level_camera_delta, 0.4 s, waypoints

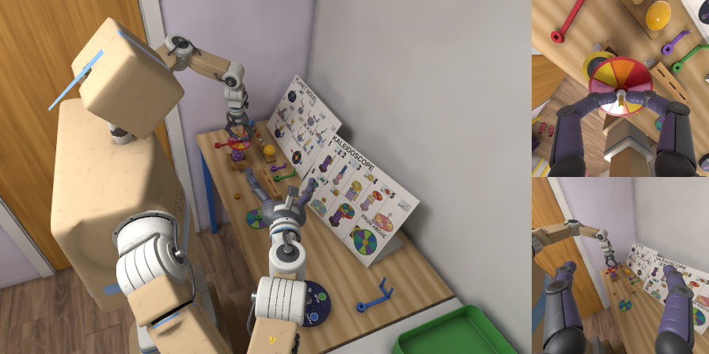R 46 566 574, -2 7 100, 98 21 0, 126, tips 0 -74 146, 0 74 147. L -90 925 1164, 3 100 8, 92 0 -38, 11, tips 0 15 130, 0 -12 130. Base. Camera 1098, 1 70 71, 100 -2 0

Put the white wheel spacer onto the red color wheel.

R500500500 L500500500500500500501t500501500i500499500 B500500500
